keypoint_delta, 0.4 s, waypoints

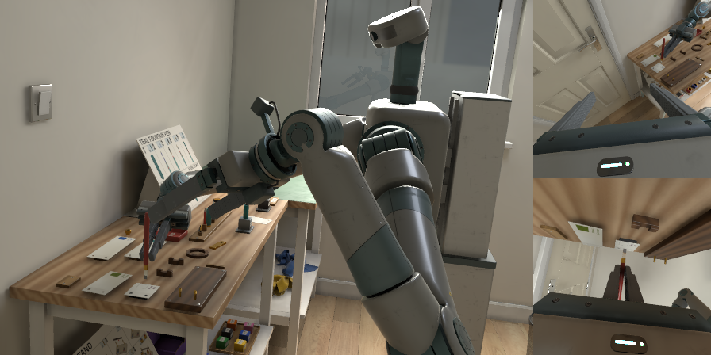R -248 487 1271, -11 43 -90, 99 0 -12, 11. L -109 261 882, -69 59 40, 59 15 79, 128. Base. Camera 1349, 1 22 98, 100 -7 0

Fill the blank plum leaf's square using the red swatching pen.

R504511499511499498489499501 L500500500500500500500500500 B500500500
